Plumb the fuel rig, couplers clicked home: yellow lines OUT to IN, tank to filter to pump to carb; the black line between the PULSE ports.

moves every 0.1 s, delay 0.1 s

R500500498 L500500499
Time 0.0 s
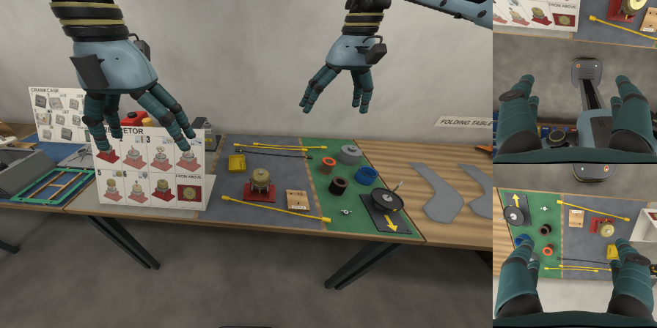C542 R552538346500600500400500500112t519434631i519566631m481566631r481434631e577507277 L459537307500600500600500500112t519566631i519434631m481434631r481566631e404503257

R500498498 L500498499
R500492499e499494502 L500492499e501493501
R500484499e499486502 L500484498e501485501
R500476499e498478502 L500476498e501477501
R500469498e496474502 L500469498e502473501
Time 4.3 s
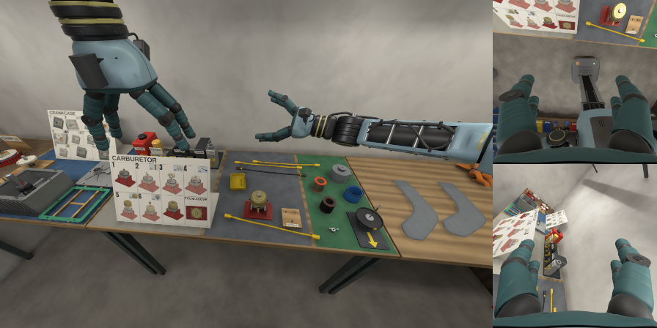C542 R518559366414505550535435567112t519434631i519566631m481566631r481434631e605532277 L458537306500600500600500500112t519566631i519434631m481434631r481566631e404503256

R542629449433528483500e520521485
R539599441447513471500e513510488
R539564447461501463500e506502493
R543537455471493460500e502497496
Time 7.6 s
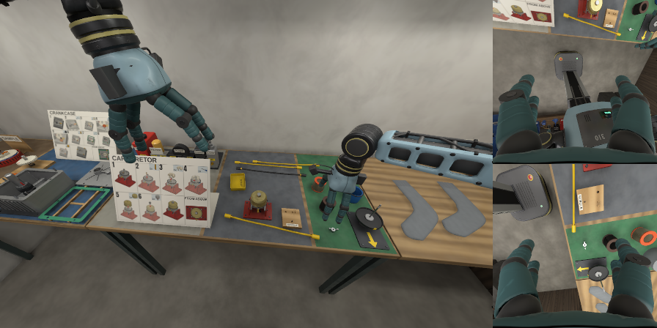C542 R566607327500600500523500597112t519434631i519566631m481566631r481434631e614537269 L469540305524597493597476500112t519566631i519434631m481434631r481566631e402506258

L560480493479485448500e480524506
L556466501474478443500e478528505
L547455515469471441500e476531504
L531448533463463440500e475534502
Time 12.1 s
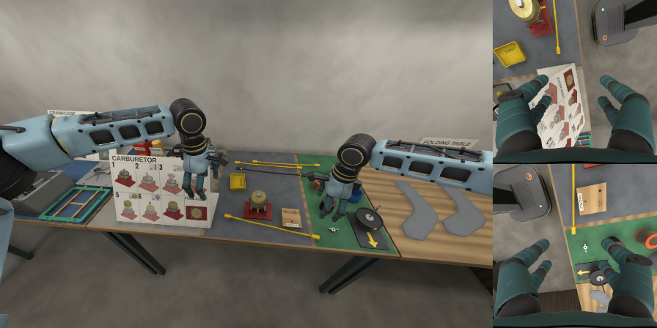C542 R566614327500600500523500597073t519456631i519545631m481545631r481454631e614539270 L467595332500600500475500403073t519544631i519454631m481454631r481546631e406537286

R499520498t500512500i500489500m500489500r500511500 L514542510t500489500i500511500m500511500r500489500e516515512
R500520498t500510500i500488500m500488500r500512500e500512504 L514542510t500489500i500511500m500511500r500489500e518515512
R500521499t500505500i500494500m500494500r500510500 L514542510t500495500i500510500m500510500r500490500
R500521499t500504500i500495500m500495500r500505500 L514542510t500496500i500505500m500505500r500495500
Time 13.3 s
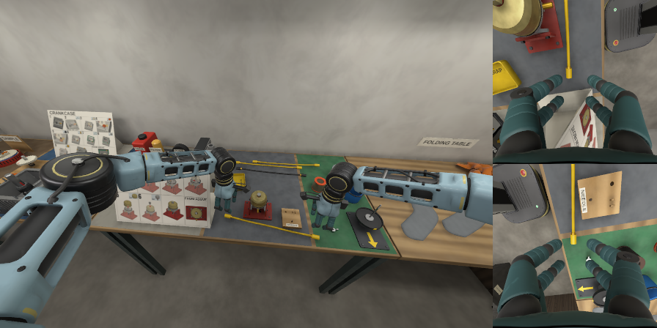C542 R566638327500600500524500597035t519474631i519525631m481525631r481475631e612549275 L482638343500600499475499403035t519525631i519475631m481475631r481525631e425557297

R499533498 L510534508
R499525498 L507525505
R499517498 L505517503
L502510501
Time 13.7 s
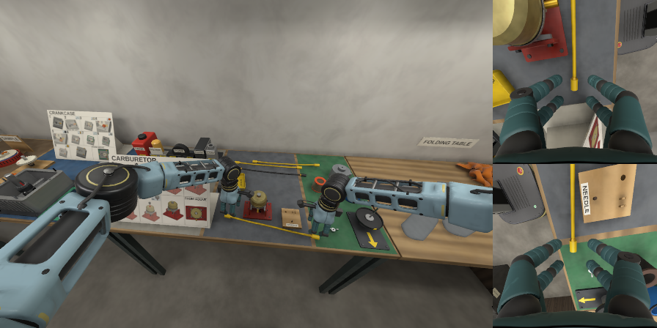C542 R566648327500600500523500597036t519474631i519526631m481526631r481474631e610554277 L485648346500600499475499403035t519526631i519474631m481474631r481526631e432563297

R499504499
hold
hold
hold
hold
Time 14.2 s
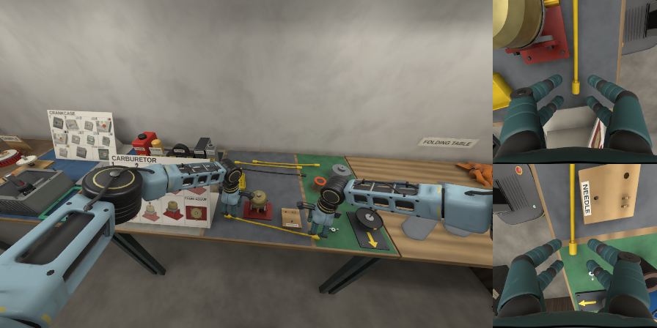C542 R566650327500600500523500597036t519474631i519526631m481526631r481474631e610556277 L486650347500600499475499403035t519526631i519474631m481474631r481526631e434565297

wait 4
R498506498t500504499i500494499m500494499r500505499 L499506498t500497499i500506499m500506499r500494499
R498514497t500514495i500479493m500479493r500521493 L498514498t500488496i500518494m500518494r500482494
R498525496t500506499i500491498m500491498r500509498 L498524497t500495499i500508498m500508498r500492498
R499531496t500515495i500478491m500478491r500523491 L498531497501499500500t500487496i500519493m500519493r500481493
R499532497t500494502i500509503m500509503r500491503 L498532497t500505503i500492503m500492503r500508503
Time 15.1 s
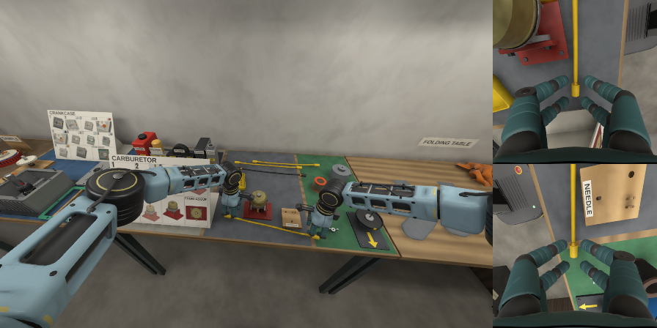C542 R566654326500600500523500597014t519483628i519513628m481513628r481486628e609558278 L485654346501600499475499403016t519518629i519485628m481485628r481515628e435568297

R499527497t500493503r500489504 L498528498t500505502
R499519498 L499519498
R499512498 L499512498
Rt500499500 Le506502500
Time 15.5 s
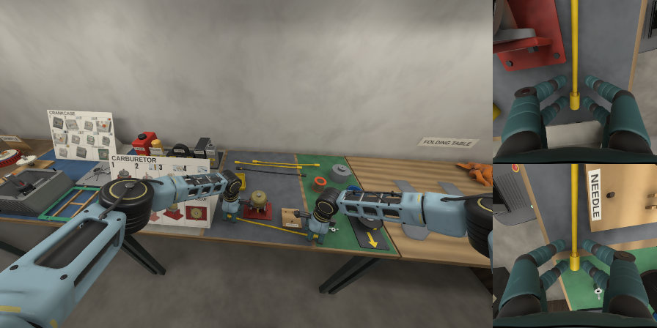C542 R566663326500600500523500597024t519479631i519519630m481519630r481480630e607562280 L485663346500600500476500403025t519521631i519480631m481480631r481520631e438573296

Lt500501500i500499500m500499500r500501500
hold
Rt500505500i500496500m500496500r500505500 Lt500495500i500506500m500506500r500494500
Lt500495500
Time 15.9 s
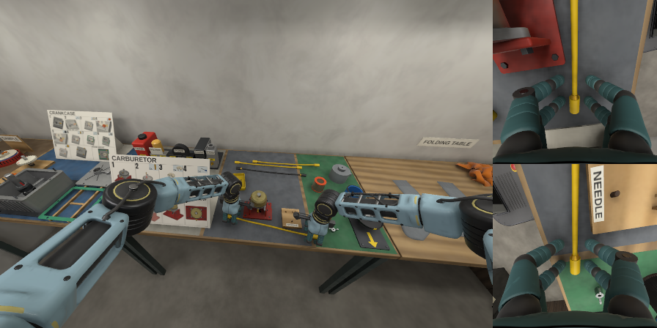C542 R566665326500600500523500597028t519478631i519522631m481522631r481478631e606563280 L485665346500600500476500403029t519523631i519478631m481478631r481522631e439573296

Rt500505500r500505500
Rt500505500i500496500m500496500r500505500 Lt500495500i500506500m500506500r500494500
Rt500505500i500496500m500496500r500505500 Li500506500m500506500r500494500
Rt500505500i500496500m500496500r500505500 Lt500495500i500506500m500506500r500494500
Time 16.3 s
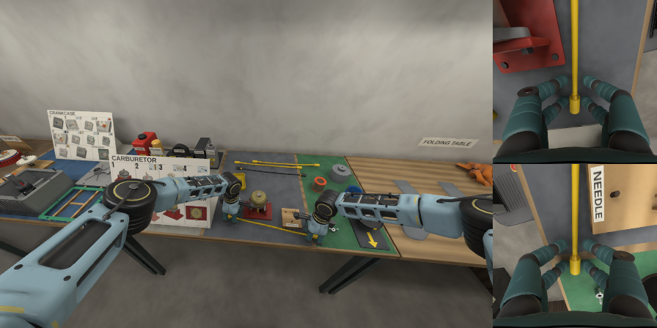C542 R566665326500600500523500597019t519483631i519518631m481518631r481482631e606563280 L485665346500600500476500403018t519518631i519483631m481483631r481517631e439573296

Rt500505500i500496500m500496500r500505500 L499500499t500495500i500506499m500501499r500500499
Rt500505500i500496500m500501500r500500499 Lt500495500i500506500m500500499r500500499
Rt500505500i500496500r500500499 Lt500495500i500505500
Rt500505500i500496501 Lt500495500i500506500
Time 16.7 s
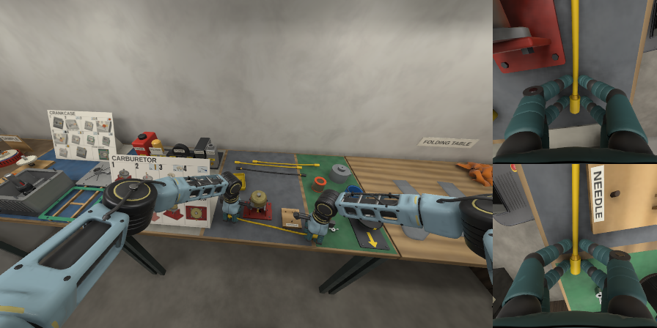C542 R566665326500600500523500597007t519490631i519513631m481516631r481486632e606563280 L485665346500600500476500403005t519511631i519490631m481485632r481516632e439573296

Rt500506500i500495500 Lt500494500i500507500
Rt500507499i500494500 Lt500490496i500515493m500514495r500486495
Rt500503499i500495499 Lt500473484i500538473m500538477r500462477
R499500500500501500500t500519490i500473486m500475489r500524489 Lt500461469i500550447m500550454r500450454
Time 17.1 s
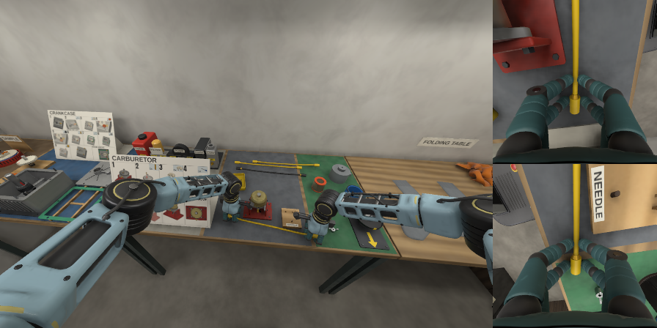C542 R566665326500600500523500597005t519491633i519513632m481517631r481485631e606563280 L485664346501600500476500403004t519511633i519490633m481484631r481516631e439573296

Rt500533476i500455464m500456469r500543469 Lt500459464i500552439m500551446r500449446
Rt500542463i500448442m500449450r500549449 Lm500550447r500449447
Lt500459465i500551440
hold
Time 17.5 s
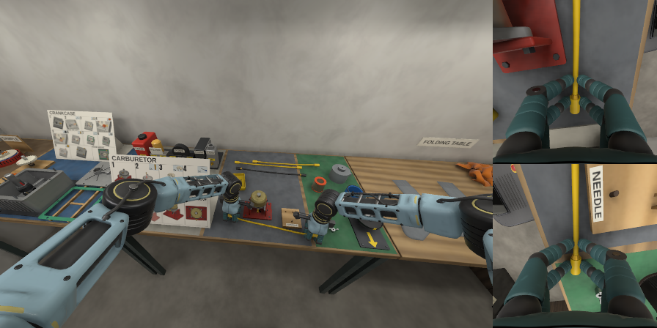C542 R566665326500600500524500597003t519492632i519512632m481514630r481489630e606563280 L485665346501600500476500403003t519510632i519491632m481488631r481513631e439573296

hold
hold
Rt500540466i500449447m500452454r500547454
Rt500536472i500452456m500456463r500543463
Rt500533477i500456464m500460470r500539470
Rt500533476
Rr500540469
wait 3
R499496499 L499497498
R498491499500499500500e499494502 L499491498
R495480499500498500500t500531478i500458467m500462473r500537472 L498480497500502500500
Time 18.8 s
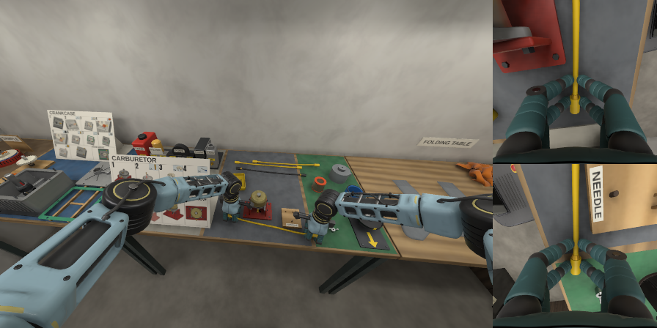C542 R566664326500600500524500597003t519492632i519512632m481514630r481489630e606563280 L485664346500600500476500403003t519510632i519491632m481488631r481513631e438573296

R490469498501495500500t500526484i500464476m500468481r500531481 L497469496500505500500
R482456498501492500500t500524486i500467479m500472484r500528484 L495456494500509500500
R476446498501489500500t500526484i500464476m500469481r500531481 L493446493500512499500
R471439497501487500500t500530480i500460470m500464476r500536475e499476500 L492439492500515499500e473464500
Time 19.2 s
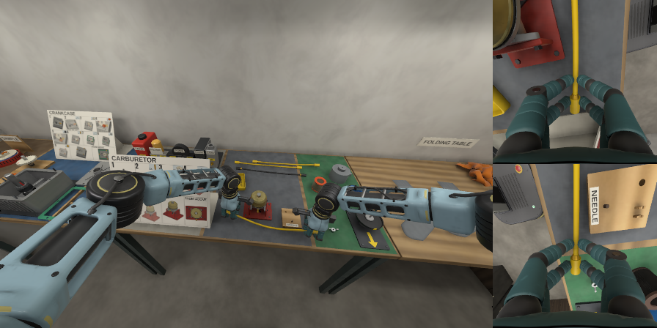C542 R562654326499600501518499598004t519492632i519512632m481514630r481488630e608559279 L484654345500600500470500405003t519510632i519491632m481488631r481513631e434568297

R469436497500485500500t500533477i500456464m500459470r500540469e497474502 L490436492500516499500e474463498
R468434497500484500500t500536472i500453456m500456463r500544462e495472503 L490434491500517500500e476463498
R468433497500483500500t500539468i500450450m500453457r500546456e493473504 L491433491500518500500e478465495
R469433497501483500500t500541463i500449442m500451450r500548449e492473504 L491432491500518500500e480469493
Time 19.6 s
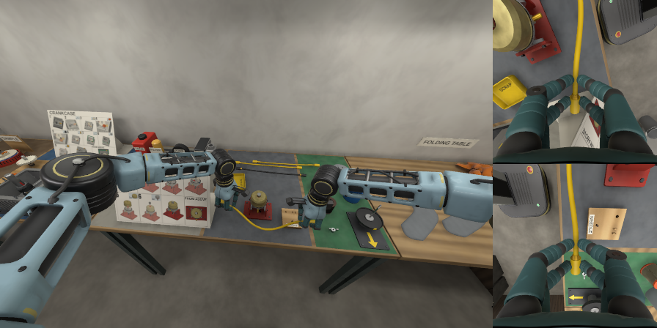C542 R554637325499600501505499600003t519492632i519512632m481514630r481489630e608550279 L482637343502600501456501410003t519510632i519491632m481488631r481513631e425557297

R470432496501483500500 L491432491500518500500e482469492
R470432496500483500500 L491432492500518499500e483472491
R470432496500483500500i500449443 L491432492500518499500e486472491
R470432497500483500500 L491432492500518499500e489473491
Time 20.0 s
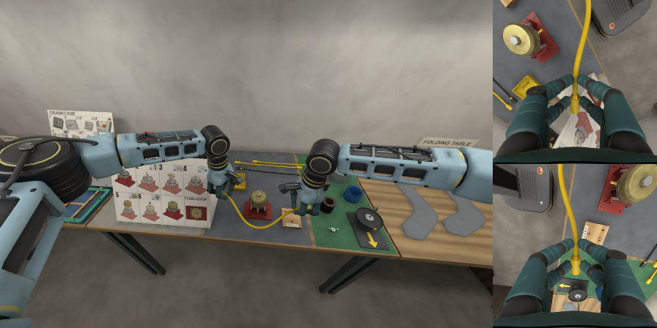C542 R545615325499600503486497599003t519492632i519511632m481513630r481489630e606542280 L480616341502600502439503421003t519510632i519491632m481488631r481513631e418546294

R470432497500483500500 L491431492500519500500
R471433497500483500500 L491431492500519500500
R471434496500484501500 L491433492500518500500
R474439497501485501500 L491438492500517499500
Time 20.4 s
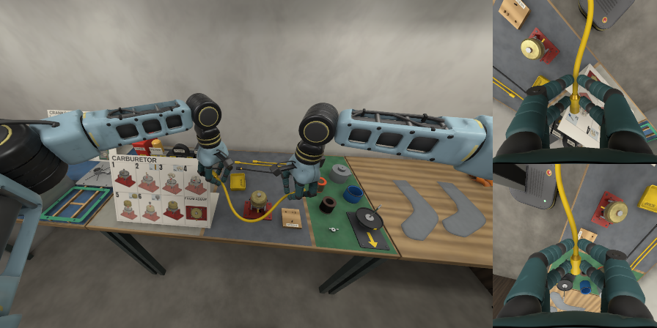C542 R535591324498600503466497594003t519492632i519511632m481513630r481489630e601534281 L477591339503600502423504437003t519510632i519491632m481488631r481513631e414538291

R477445497501487501500e480479504 L492445493500515499500e499481493
R482458497500489500500 L494458494500511500500
R487471497500493500500 L496470496500508500500
R493484498500496500500t500538469i500451452m500454459r500545458 L498483497
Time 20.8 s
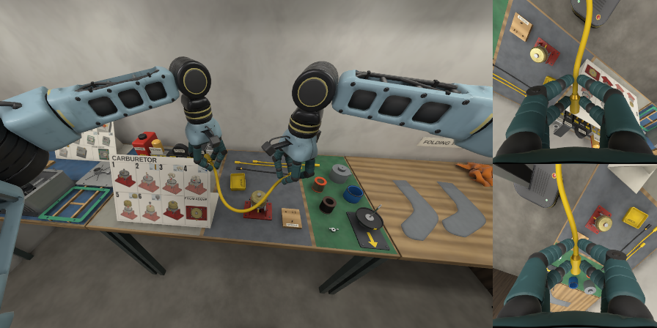C542 R528575323497600503453496588003t519492632i519511632m481513630r481489630e595527283 L474575337504600502414505449003t519510632i519491632m481488631r481513631e413532288

R497492499t500535475i500455461m500458467r500541467
Rt500530480i500460470m500464475r500535475
Rt500525485i500466478m500471483r500529482
Rt500524486i500467480m500472484r500528484 L500499499
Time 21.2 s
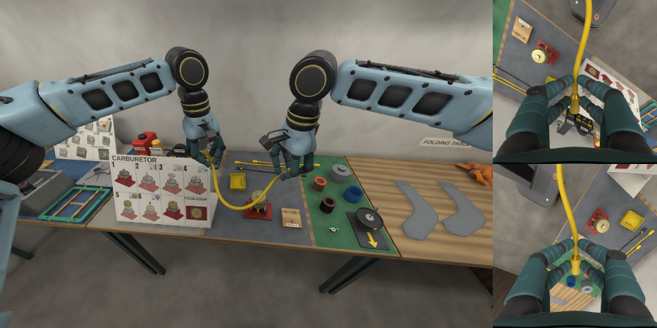C542 R526572323497600503451496587004t519492632i519512632m481514630r481489630e593525283 L474572336504600501413504452003t519510632i519491632m481488631r481513631e413530287

hold
Rm500471484
Rr500528483
R501500499
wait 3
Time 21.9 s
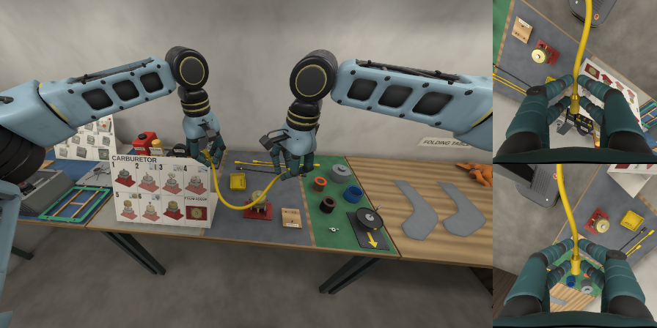C542 R526572323497600503451496587004t519492632i519512632m481514630r481488630e593525283 L474572337504600501413504452003t519510632i519491632m481488631r481513631e413530288

hold
B503502501
B509505503
B515509505
B521513507
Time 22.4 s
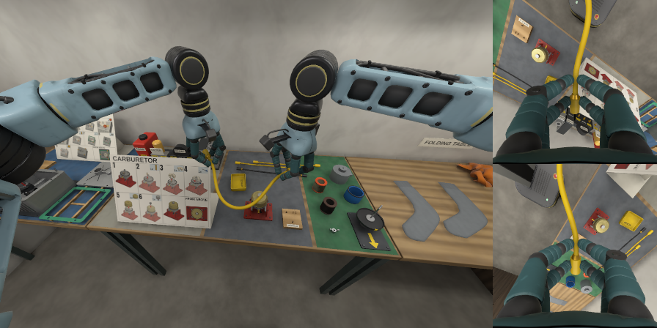C542 R526572324497600503451496587004t519492632i519512632m481514630r481488630e593525284 L474572337504600501413504452003t519510632i519491632m481488631r481513631e413530289

R497501502 B527517509
B532520511
B537523512
B541526513
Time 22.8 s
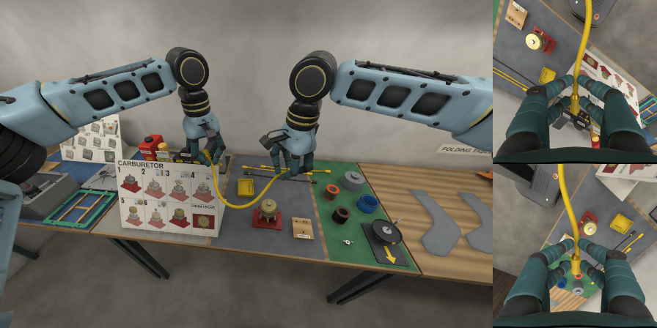C542 R526572324497600503451496587004t519492632i519512632m481514630r481488630e593525283 L474572337504600501413504452003t519510632i519491632m481488631r481513631e413530288

B545528515
B548530516
B551532517
B552533517
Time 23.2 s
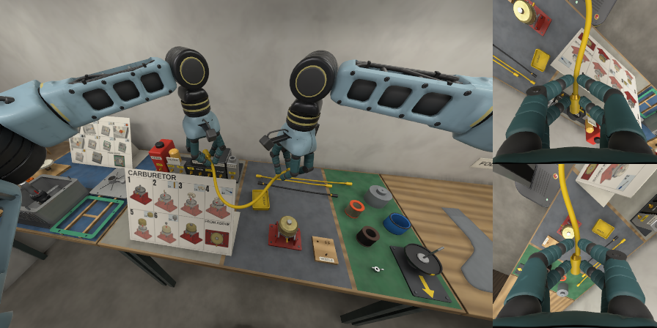C542 R526572324497600503451496587004t519492632i519512632m481514630r481488630e591525287 L474572337504600501413504452003t519510632i519491632m481488631r481513631e411530290

B553534518
B554534518
B554534518
B553533517
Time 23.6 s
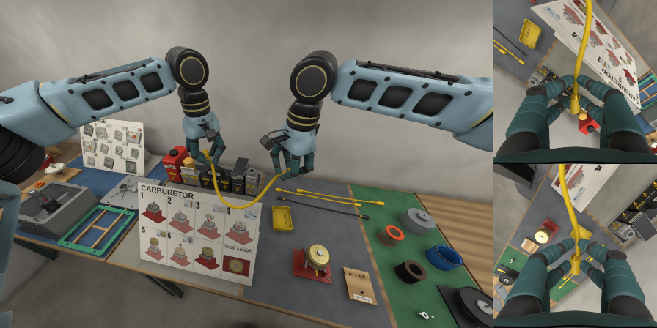C542 R526572323497600503451496587004t519492632i519512632m481514630r481488630e593525283 L474572337504600501413504452003t519510632i519491632m481488631r481513631e413530287

B551532517
B548530516
B545528515
B541526514
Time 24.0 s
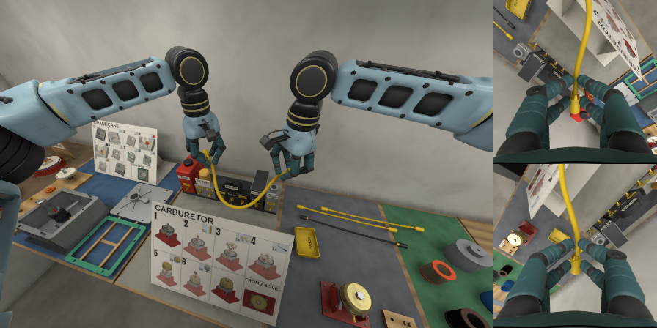C543 R526572323497600503451496587004t519492632i519512632m481514630r481488630e594525282 L474572336504600501413504452003t519510632i519491632m481488631r481513631e413530287

B537524512
B532520511
B527517509
B522513507
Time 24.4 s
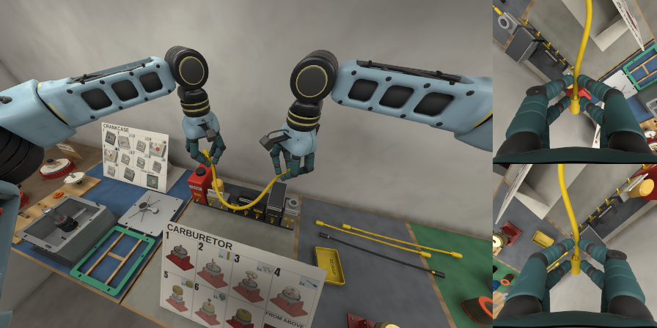C543 R527572323498600503451496587004t519492632i519512632m481514630r481488630e594525282 L474572336505600501413504452003t519510632i519491632m481488631r481513631e414530287

B516510505
B509506503
hold
hold
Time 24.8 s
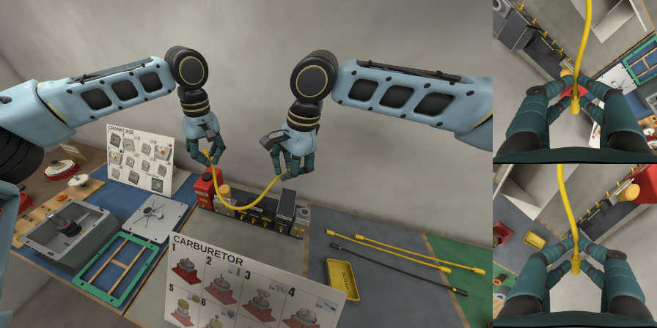C543 R527572323498600503451496587004t519492632i519512632m481514630r481488630e594525281 L474572336505600501413504452003t519510632i519491632m481488631r481513631e414530286

hold
hold
hold
hold
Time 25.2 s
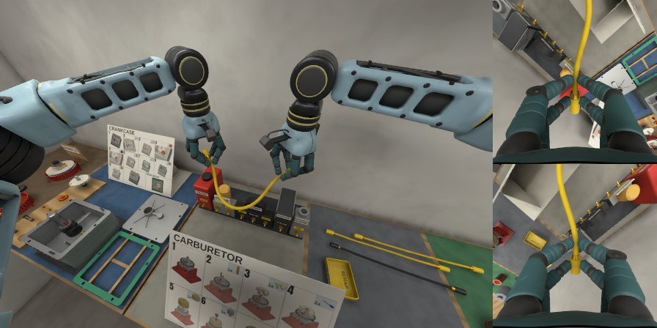C542 R526572323497600503451496587004t519492632i519512632m481514630r481488630e593525283 L474572337504600501413504452003t519510632i519491632m481488631r481513631e413530288

hold
hold
L500499497500500500500
hold
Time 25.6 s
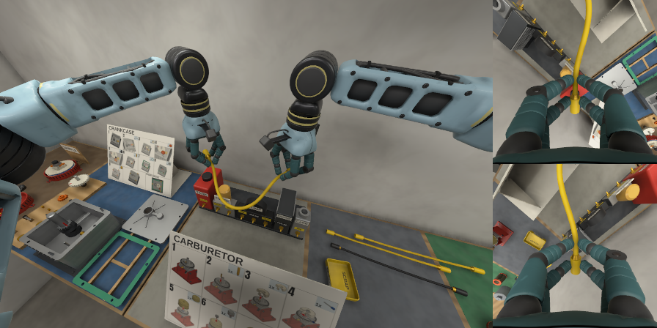C542 R526572323497600503451496587004t519492632i519512632m481514630r481488630e594525282 L474572337504600501413504452003t519510632i519491632m481488631r481513631e413530287

hold
hold
R498505499500499500500 L499505499500502500500
R495511498500497500500 L498511498500504500500
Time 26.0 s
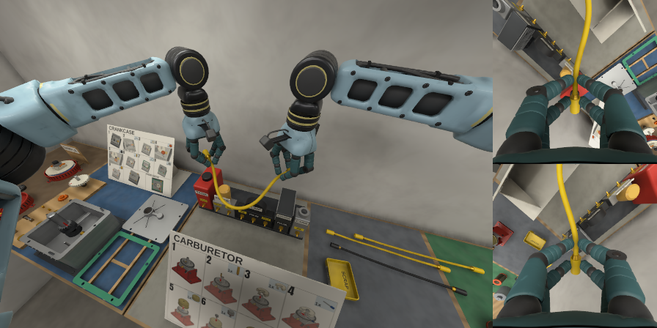C542 R526572323497600503451496587004t519492632i519512632m481514630r481488630e593525283 L474572337504600501413504452003t519510632i519491632m481488631r481513631e413530288

R489524498501493500500 L496523496500507500500
R483536499501489500500 L495536496500511499500
R477549499501485501500 L492549495500515499500
R473558500501483501500t500526484i500464476m500468481r500531480e484522518 L491558495501518499500e485525500
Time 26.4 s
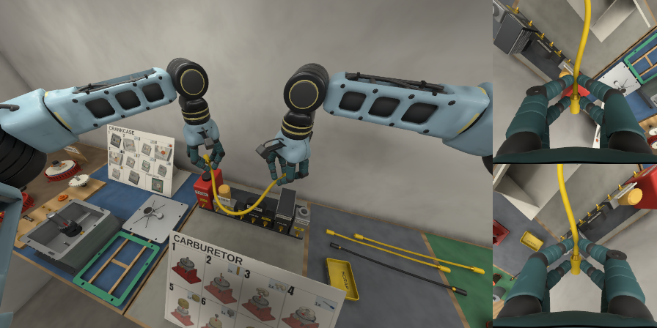C542 R524578323497600503446496584004t519492632i519512632m481514630r481488630e592528285 L473578336504600501410504457003t519510632i519491632m481488631r481513631e411533288

R471564500501482501500t500530480i500460470m500463475r500536474e481524519 L490564495501520499500e486526499
R470566499501481501500t500533477i500456464m500459470r500540469e478526519 L490566494500520499500e488527499
R470567498501481502500t500536472i500453457m500456463r500543462e476529518 L490566494500521499500e490527500
R471567498501480502500t500539468i500450450m500453457r500546456e475531517 L490566494500520499500
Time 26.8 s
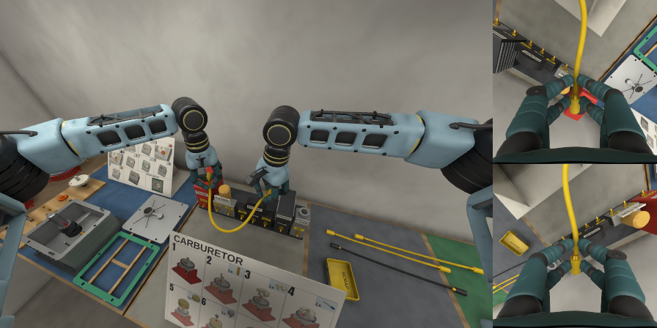C542 R515598324496600503431495572003t519492632i519512632m481514630r481489630e587535290 L470598335506600500403505477003t519510632i519491632m481488631r481513631e407541287

R471566499501480502500t500541463i500449443m500451450r500548449e473533516 L490566494500521498500
R471566500501480502500e469535515 L490566495500521498500
R470566501501481502500 L490566495500521499500
R469566501501481502500 L490565495500520499500
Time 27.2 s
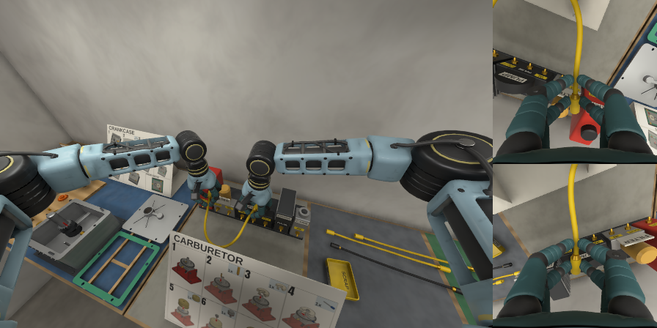C542 R505619324494600502417494555003t519492632i519511632m481514630r481489630e578545296 L467619334507600498400507500003t519510632i519491632m481488631r481513631e404550287

R470564501501482502500 L490564495500519499500
R472561500501483502500 L491561495500517499500
R477555500501487501500e467534501 L493555496501514499500
R483547500501490501500 L495547497501510500500
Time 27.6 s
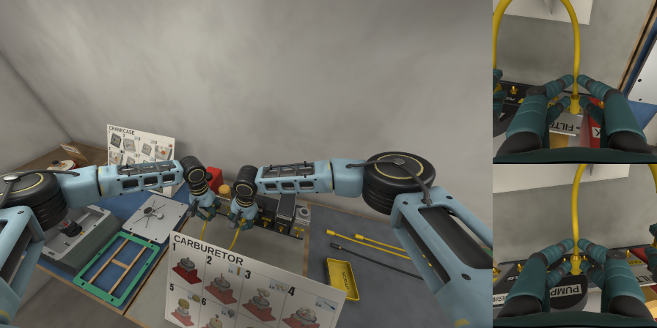C542 R496640324492600501408492537003t519492632i519511632m481514630r481489630e567558298 L464640333508600496403508521003t519510632i519491632m481488631r481513631e405560287

R490534500 L497534497501506500500e507514502
R496523499 L499522498
L500511499
Rt500540466i500450447m500452454r500546453 L501505499
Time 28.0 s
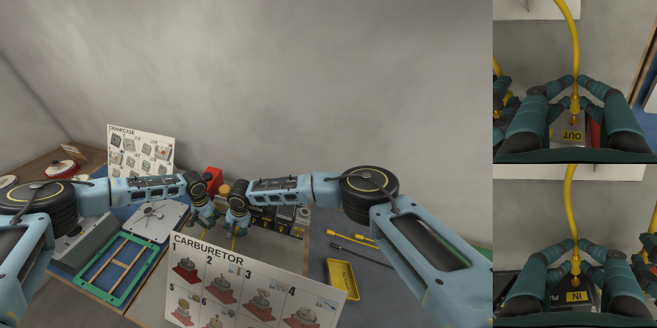C542 R491653324492600500405492529003t519492632i519511632m481514630r481489630e560565298 L463653332508600496405509530003t519510632i519491632m481488631r481513631e407565288

Rt500537472i500453457m500456463r500543463
Rt500532478i500457466m500461472r500538471
Rt500528483i500463474m500467479r500532479
Rt500524486i500467480m500472484r500527484
hold
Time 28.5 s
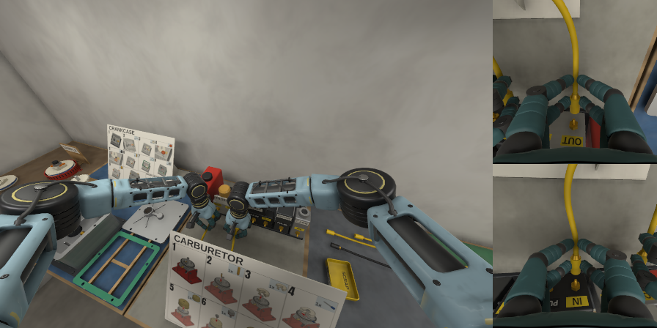C542 R491654324491600501405491529004t519492632i519512632m481514630r481489630e560566298 L462655332508600496405509530003t519510632i519491632m481488631r481513631e407566288

Rm500471484
L502499498
R502499499
hold
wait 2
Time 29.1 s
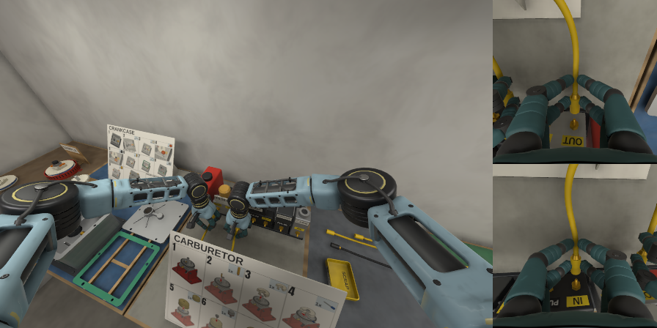C542 R491654324491600501405491529004t519492632i519512632m481514630r481489630e560566298 L463655332508600496405508530003t519510632i519491632m481488631r481513631e407566288

hold
R501499501 L502498502
R502499504 L503498505
R503499508 L504498509
R503500510 L505498511
R504500511 L505498512
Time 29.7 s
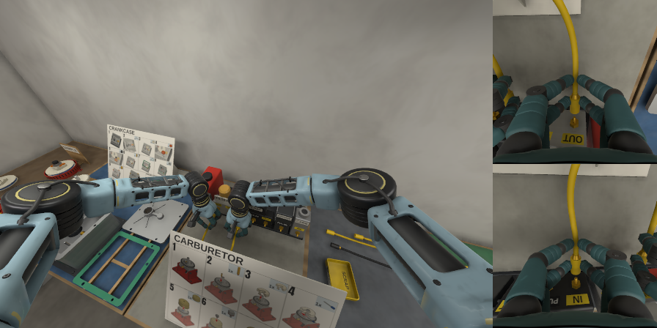C542 R492654326491600501405492529004t519492632i519512632m481514630r481489630e560566298 L463654334508600496405508530003t519510632i519491632m481488631r481513631e409566289

R505500512 L506499512
R506500513 L506500513
R506500514 L506500514
R506501515 L506500515
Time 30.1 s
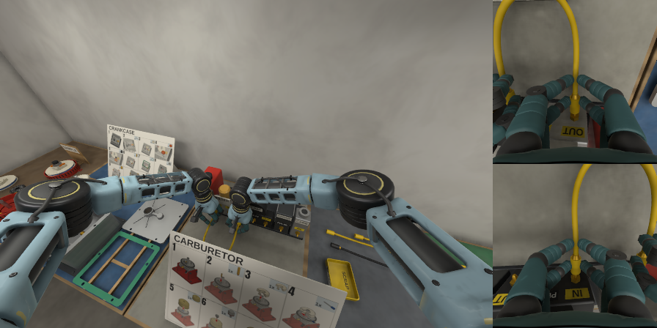C542 R493654330491600500405491529004t519492632i519512632m481514630r481489630e560567297 L465654338508600496405509530003t519510632i519491632m481488631r481513631e412567290

R507502515 L506501515
R507502516t500526484i500465477m500468481r500531481 L506500516
R507503518t500530480i500460470m500463475r500536475 L507501519
R507503518t500533477i500456464m500459470r500540469
